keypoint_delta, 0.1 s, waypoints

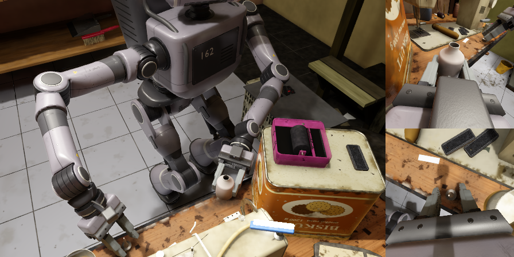R -165 729 343, 47 84 -25, -48 0 -88, 41. L 84 729 501, -39 15 -91, -92 0 39, 47. Camera 1530, 0 71 71, 100 1 0

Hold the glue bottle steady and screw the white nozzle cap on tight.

R500506499499501502501500501 L499500500509500497496501504
